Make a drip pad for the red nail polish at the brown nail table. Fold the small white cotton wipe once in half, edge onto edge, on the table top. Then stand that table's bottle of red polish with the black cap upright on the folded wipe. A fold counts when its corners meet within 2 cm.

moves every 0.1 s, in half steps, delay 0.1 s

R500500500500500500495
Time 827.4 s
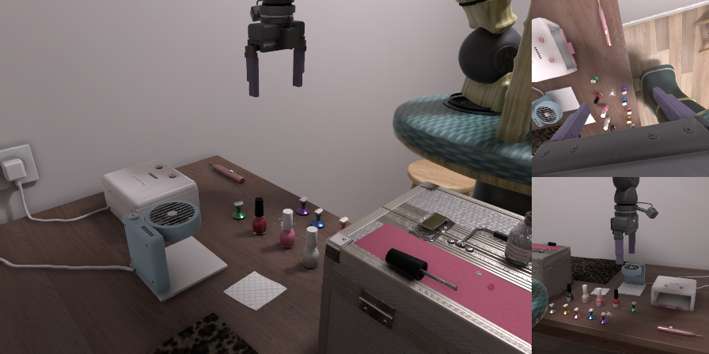C526 R506554451500600500575500566110e569449453

R499504487
R494512464500498500486
R490522436500496500500
R485532415500494500491
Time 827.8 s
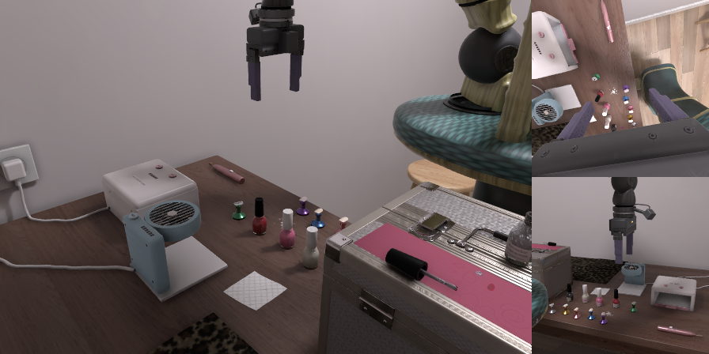C526 R505556444501600500574500568096e567450450

R485538403500494500500
R484538400500494500490
R482538399499492502500
R484538400499492502491
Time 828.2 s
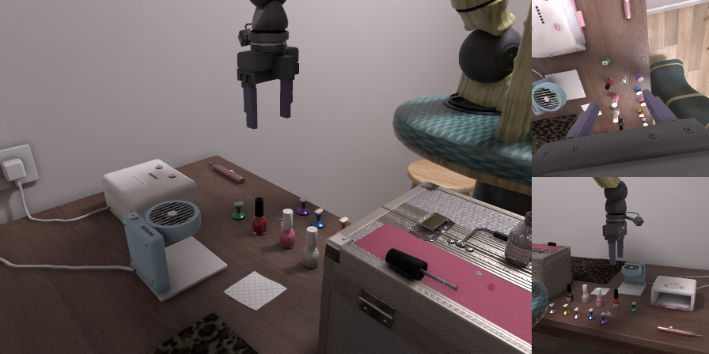C526 R502563425501600500571500571077e561455443

R486540401500494500500
R485544403500494500490
R486552407499494502500
R485558413499494502490
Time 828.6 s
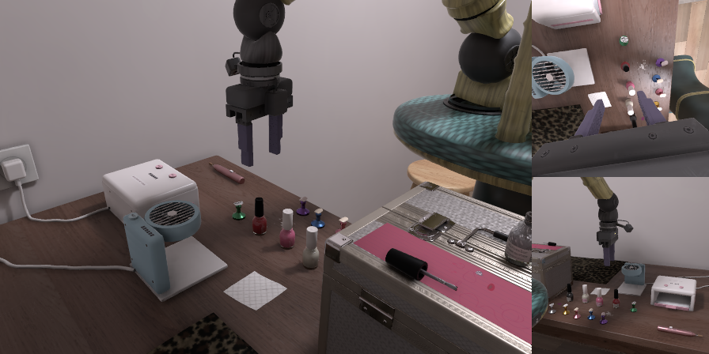C526 R499573404501600500567499574058e553463431

R487566416499492502500
R487572420500492500491
R489576427500494500500
R489578432499494502496
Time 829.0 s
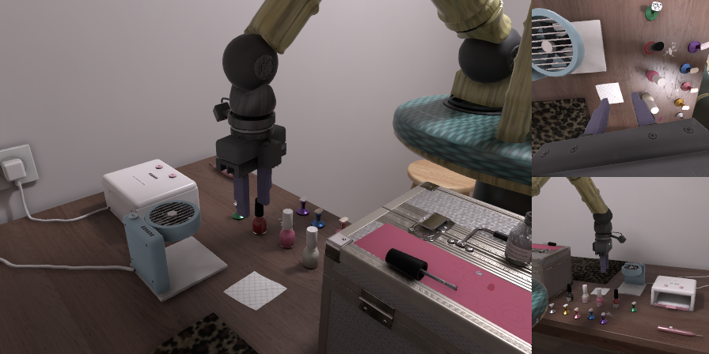C526 R495590384501600501563499578039e544480415

R491568445499494502500
R493552461499496502500
R497530480
hold
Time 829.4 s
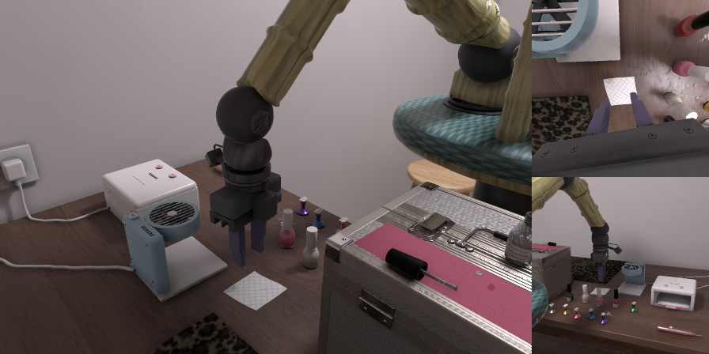C526 R494602375500600500561500580035e541490408

R500500500
hold
hold
R502510501500502500500
R504530500500508500500
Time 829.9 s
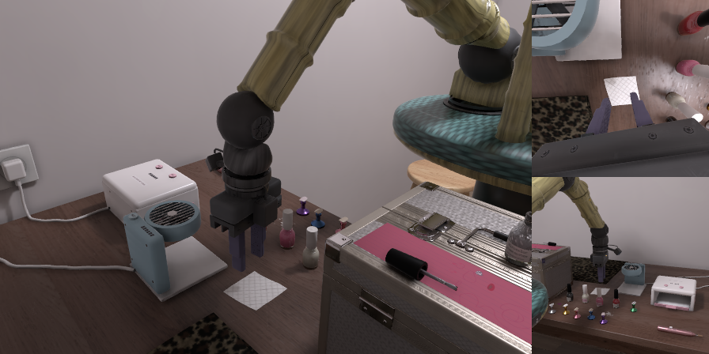C526 R494603375500600500561500579035e541491408

R505548498500514500500
R505556498500518500500
R506552500500514500500
R504538500
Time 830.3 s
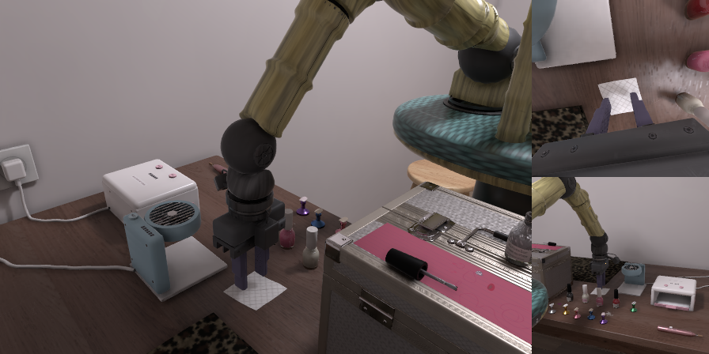C526 R495614375500600500569500572035e539498404

R500520500500502500500
R500508500500502500495
hold
R500504500500500500493
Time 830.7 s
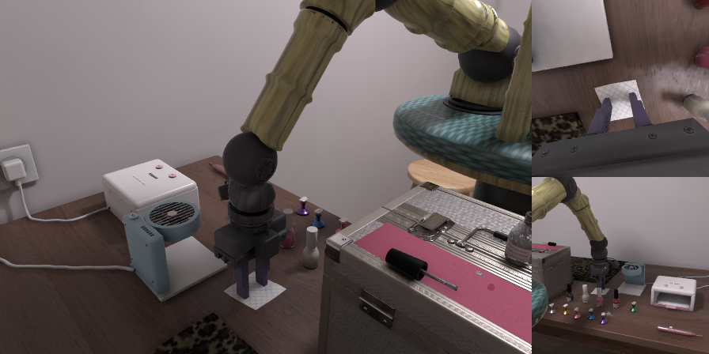C526 R495616374500600500570500571030e539500404

hold
R498504499500500500495
R499504497
R499504497
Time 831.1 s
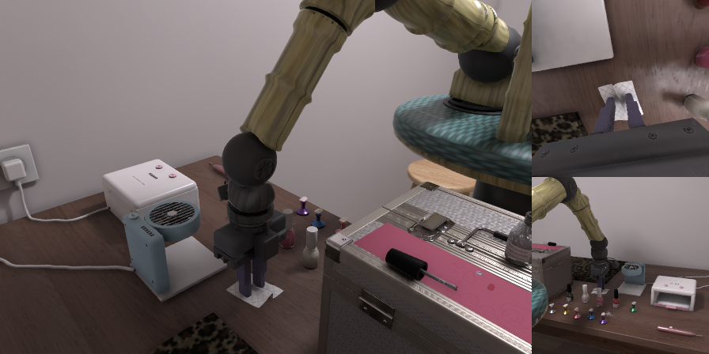C526 R495616374500600500570500571020e539500404

hold
hold
R498498499
R498494499
R500490500
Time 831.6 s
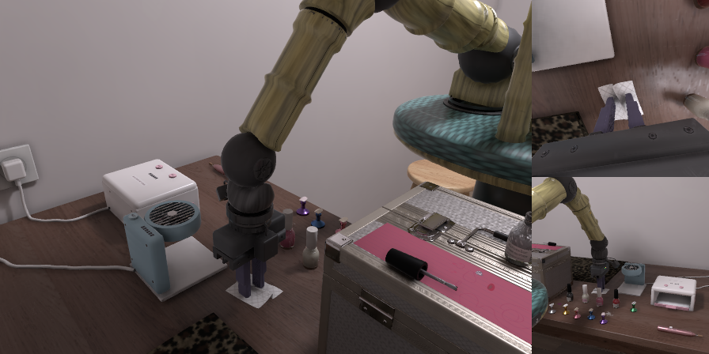C526 R495616374500600500570500571019e539500404

R502490501500498500528
R500492500500492500500
R500496500500484500540
R500500500500482500535
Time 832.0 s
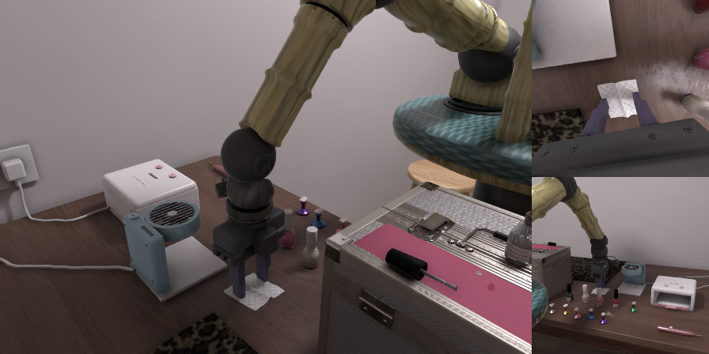C526 R495614374500600500566500575061e539499405

R500502500500484500500
R500506500500490500500
R500510500
R500512500
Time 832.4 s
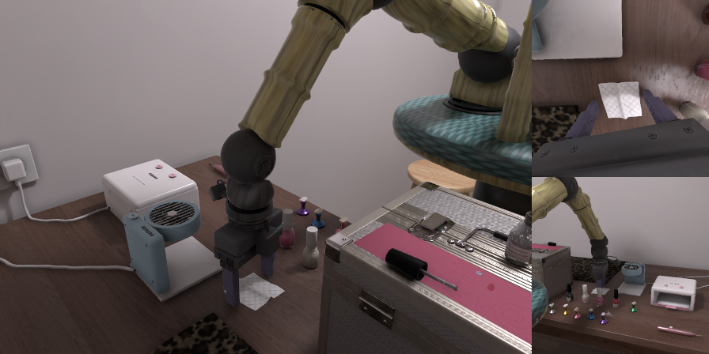C526 R495615374500600500560500580078e538499405

R500510500500500500495
hold
R499504497500500500487
hold
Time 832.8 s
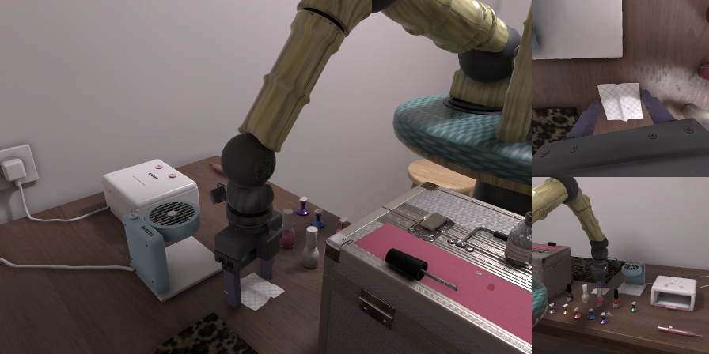C526 R495616374500600500560500580064e538500405

R499504497500500500490
R499504497500500500490
R497504497500500500490
R498502495500500500490
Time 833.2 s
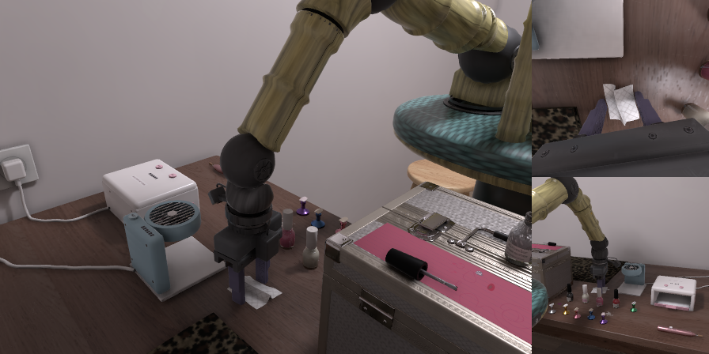C526 R494616373500600500560500580040e538501405

R497502497500500500490
R499502497500500500490
R499502497499500502490
R499500497500500500490
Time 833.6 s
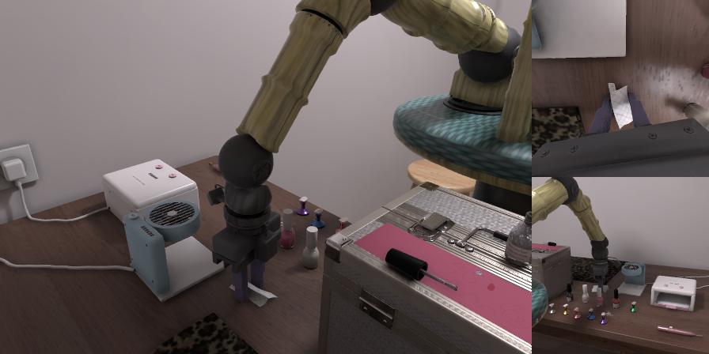C526 R494616373500600500559500580020e538501405

R499500497500500500490
R498500499500500500490
R500500500500500500495
R500500500500500500495
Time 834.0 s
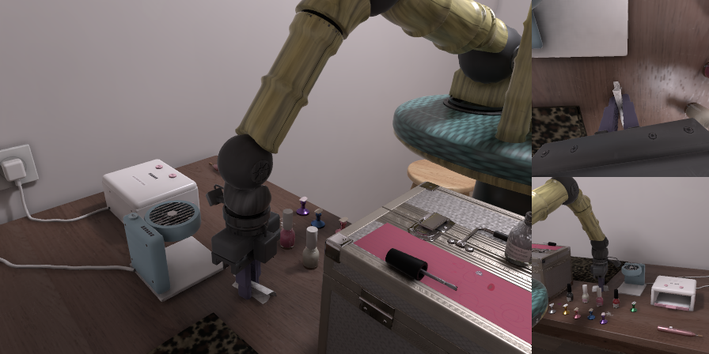C526 R494616373500600500559500581006e538501405

hold
R500498500500500500520
hold
R500496500500500500537
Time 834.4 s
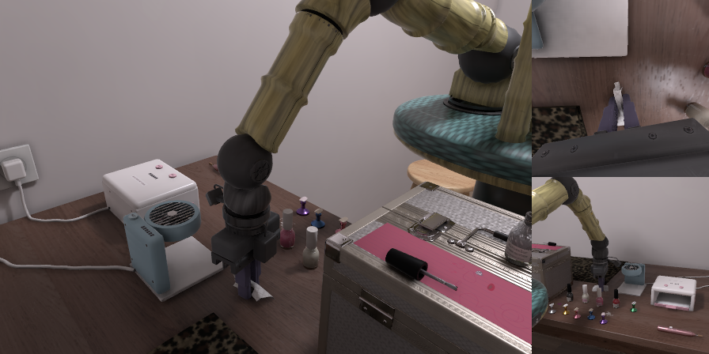C526 R494616373500600500559500580025e538501405

R500492500
R500486500500500500507
R500472500
R500462500
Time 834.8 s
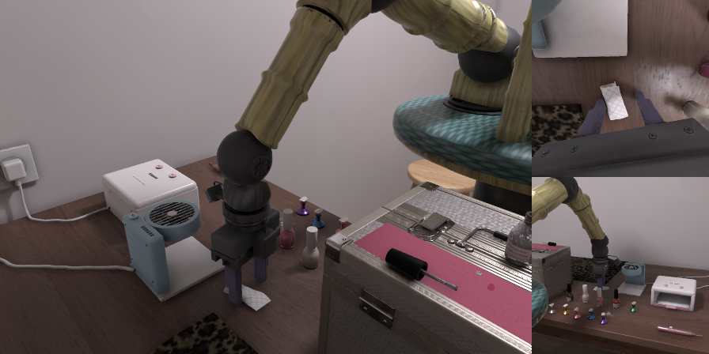C526 R494614373500600500559500580053e538500405

R503460499
R505464498
R503478497
R501492498
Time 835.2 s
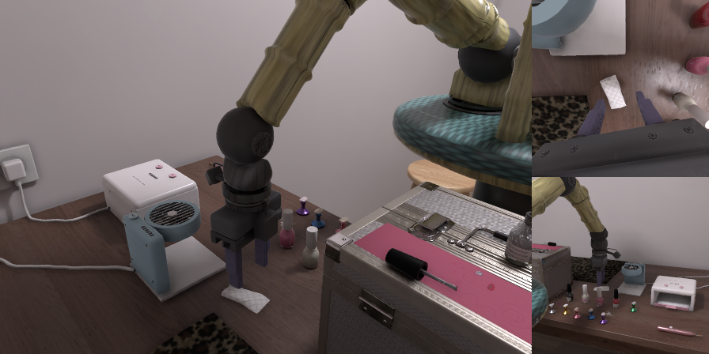C526 R494606372500600500559500581053e540494406

hold
hold
R502500501500456500503
R500500500500412500500
R499500502500396500500
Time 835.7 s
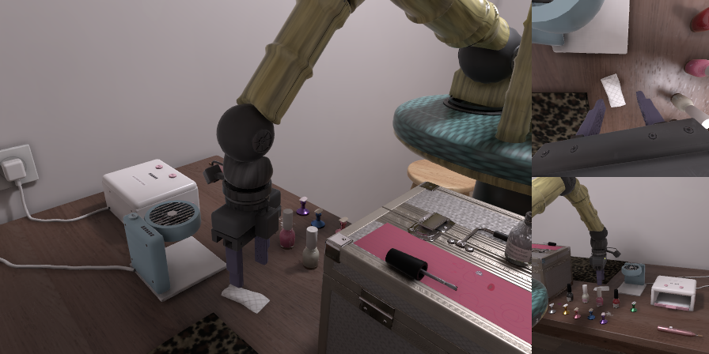C526 R495606372500600500540500592056e539494409

R499500502500394500500
R502500501500394500500
R500500500502394501500
R500500500503394499500
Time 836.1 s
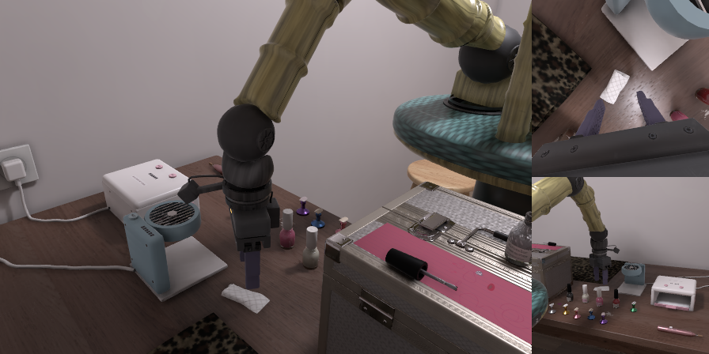C526 R494606372500600499471500596056e535495414

R502502501501402498500
R513506511500440500500
R525510518500478500500
R539516527
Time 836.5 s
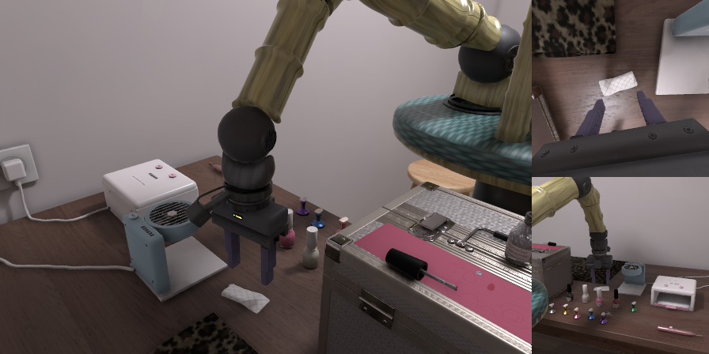C526 R496607374500600500418500557056e532495419

R545522534
R540518530
R529510519
R515506510
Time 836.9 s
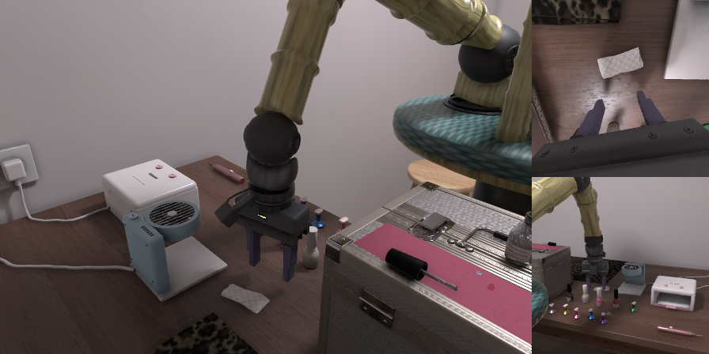C526 R505611380500600500418500557056e534491420

hold
hold
hold
R483498487500500500494
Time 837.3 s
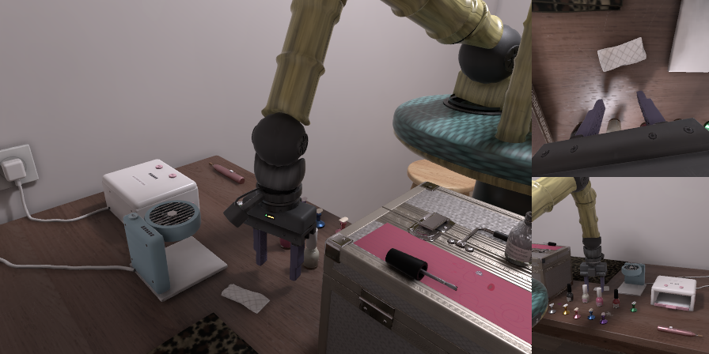C526 R506611380500600500418500557056e534491420

R466496470500500500485
R450496456
R443496447500500500496
R451506454
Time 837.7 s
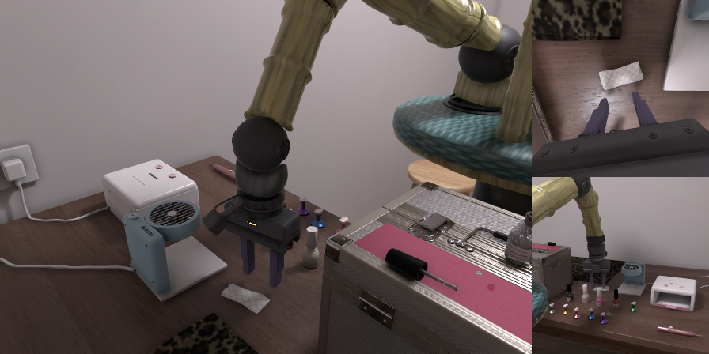C526 R498610373500600500418500557037e532496418

R468520471
R486528486
R497528497
R500518500
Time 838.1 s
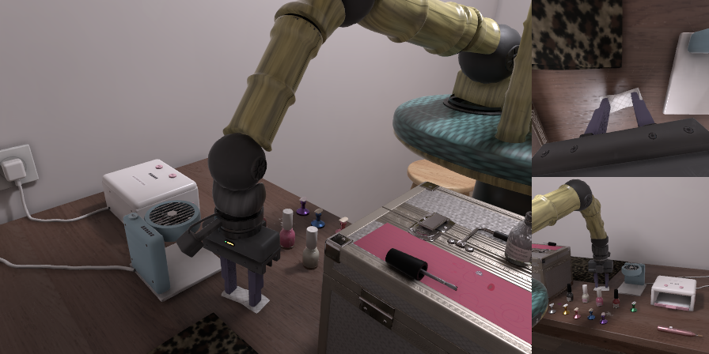C526 R492616368500600500418500557037e530507414

R500504500
R499490502
R501474503500500500513
R503452503
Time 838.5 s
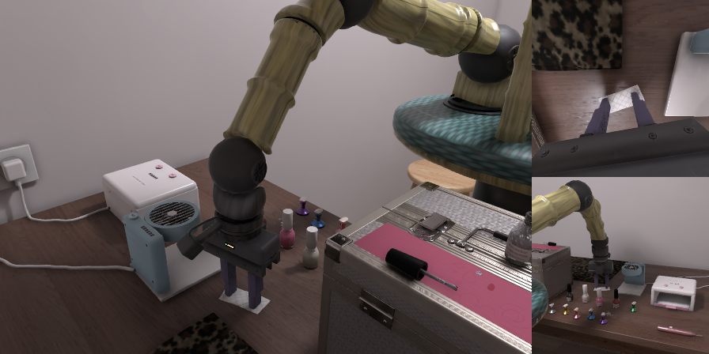C526 R492615368500600500418500557038e530507414

R504442506500500500508
R504452506e506466517
R505468504e503478514
R502484501
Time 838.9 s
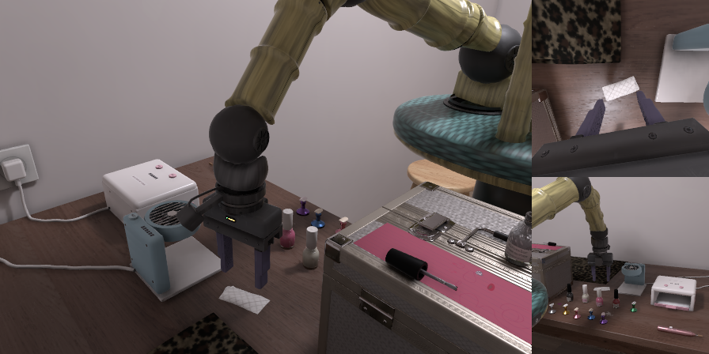C526 R492604369500600500418500557056e532498418

R500494500
hold
hold
R501484513
R504468529
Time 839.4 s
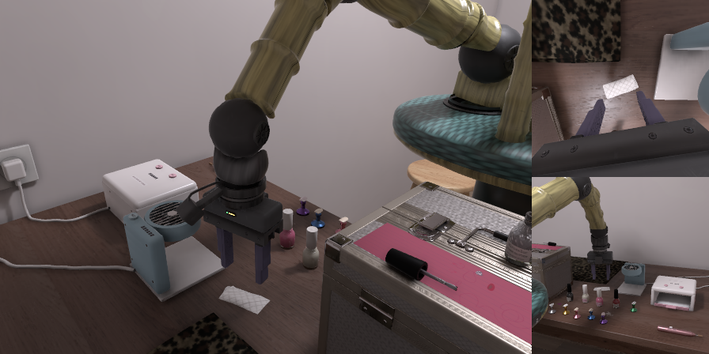C526 R492603369500600500418500557056e532498418

R506456551
R508452569
R509462585
R508478593
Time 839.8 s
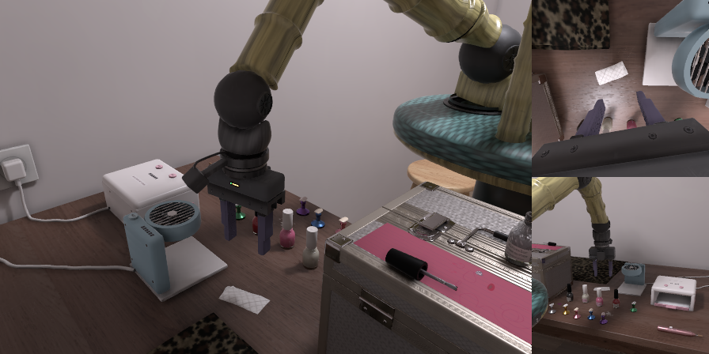C526 R494593382500600500417500556056e534485430

R508492597
R510502598
R512506594
R510506587
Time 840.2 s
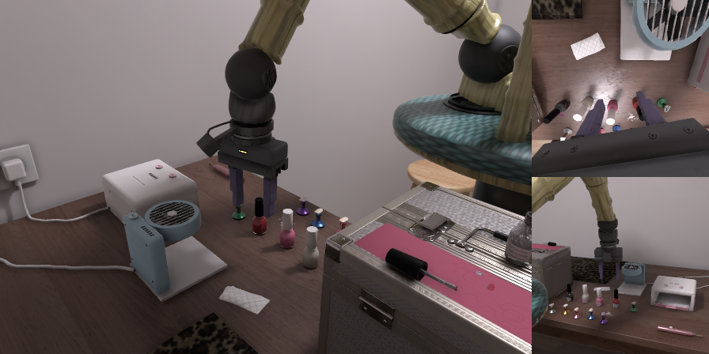C526 R496592400500600500417500556056e536479440

R506504569
R504502546
R502500522
hold
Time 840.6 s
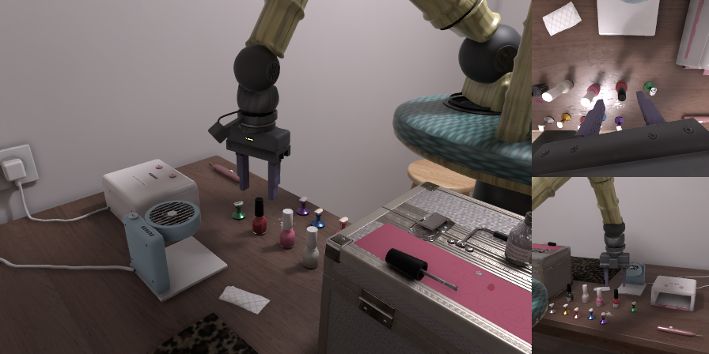C526 R497593416500600500418500557056e537476449

hold
hold
R501516498500500500497
R501534496500500500493
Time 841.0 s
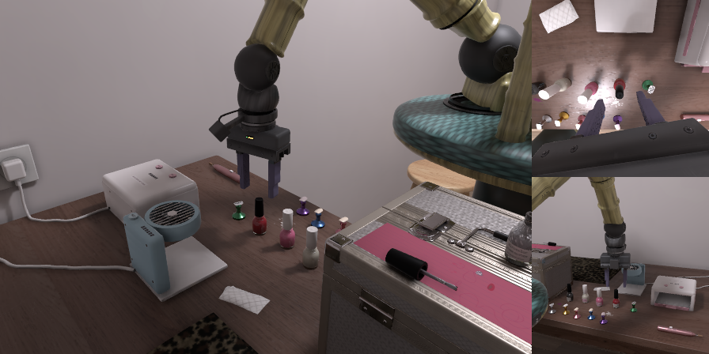C526 R497594416500600500417500556053e536476449

R500552496
R498562499500500500497
R500560500
R500552500
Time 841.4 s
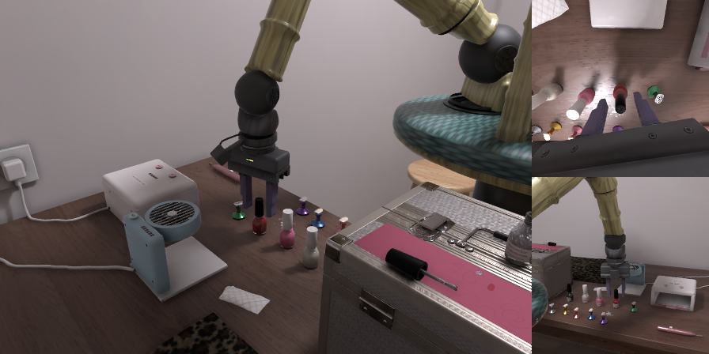C526 R497605415500600500417501556046e532482447

R500540500
R500530500
hold
R500504500
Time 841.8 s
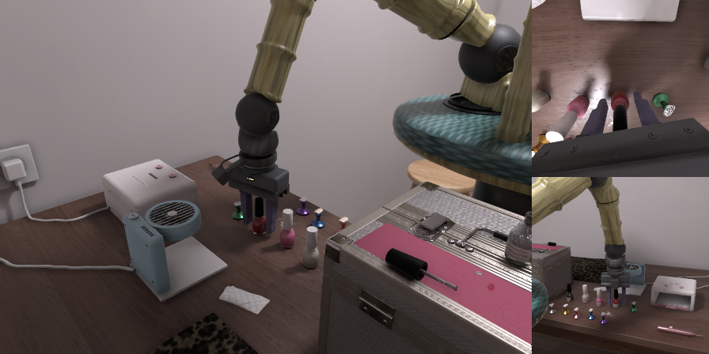C526 R497613415500600500417501557046e529489444

hold
R502500501500500500470
hold
R500498500
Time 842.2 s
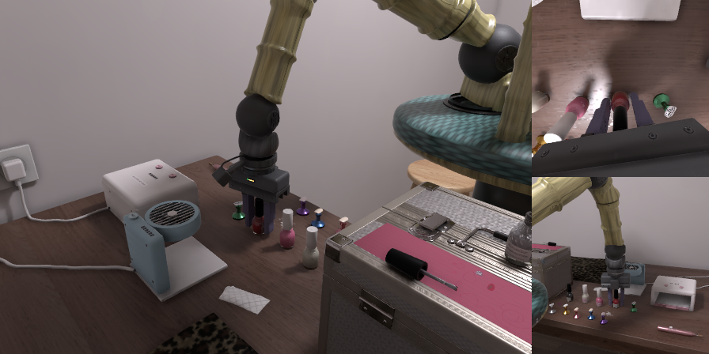C526 R497614415500600500417500556029e529489444

hold
hold
hold
R500480500
R500464500
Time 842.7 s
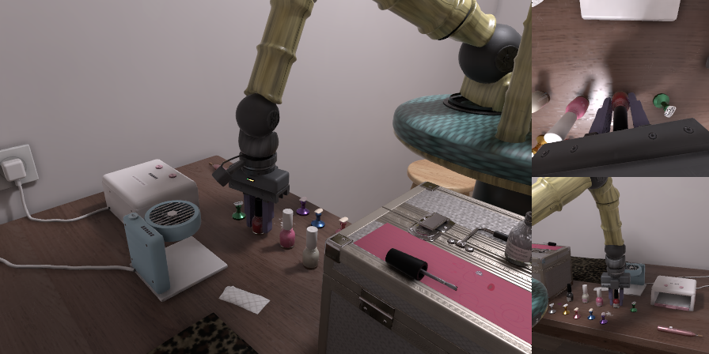C526 R497612415500600500418500557028e529488444

R503458499
R503464499
R500480500
hold
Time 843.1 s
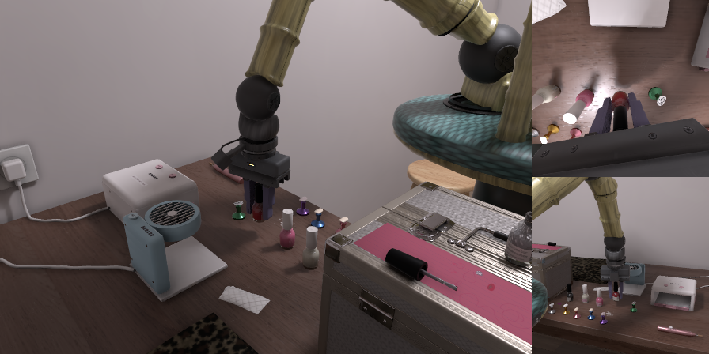C526 R498605415500600500417500556028e532483446

hold
R500498500
hold
hold
R489500477
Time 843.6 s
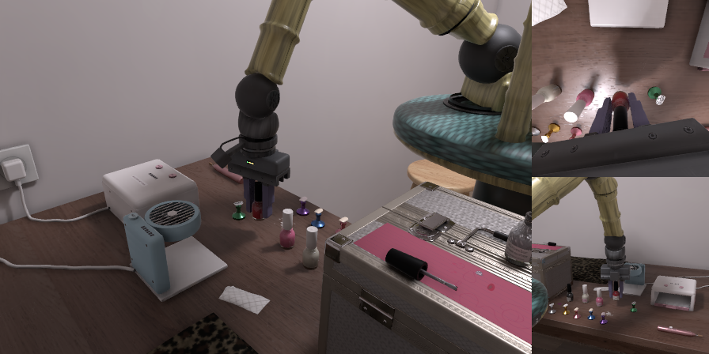C526 R497605416500600500417500556028e532483446

R478500449
R474500420
R477500402
R487502393
